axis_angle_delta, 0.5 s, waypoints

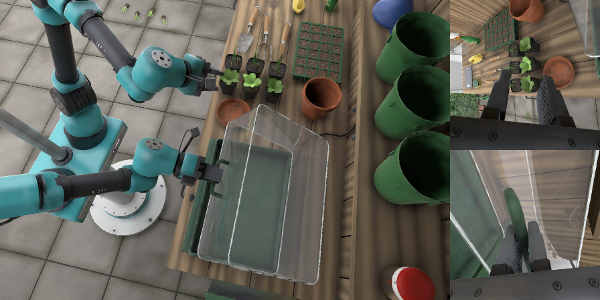R 689 2 328, 95 7 -30, 30 2 95, 12. L 608 248 421, 61 50 -62, -16 -69 -71, 35. Camera 769 -197 1065, -10 35 -93, 96 28 0

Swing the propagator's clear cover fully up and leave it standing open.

right position: 9.5 0.6 7.3; rotation: -0.07 -0.99 0.12 3.3; gripper: 0.0
left position: 7.4 1.4 -3.7; rotation: 0.70 -0.56 -0.44 21.8
